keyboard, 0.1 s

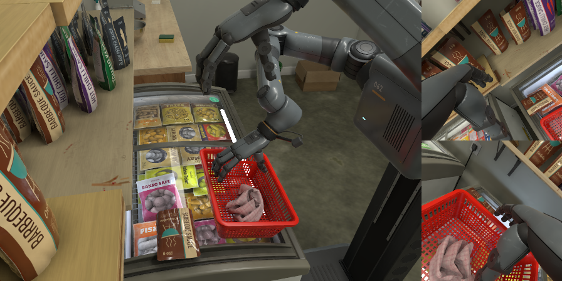R 97 642 672, -12 99 -6, -93 -13 -34, 96, tips 17 -28 114, 31 122 113, 6 123 114, -20 122 111. L 48 237 490, 0 100 0, 98 0 19, 96, tips 17 13 122, 29 -106 123, 6 -107 125, -18 -107 121. Camera 1637, 0 61 79, 100 -1 0

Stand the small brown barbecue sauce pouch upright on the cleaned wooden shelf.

R> a14 r13 s9 e1 l1 thumb 0 3 5 index 0 -5 4 middle 0 -4 4 ring 0 -2 1
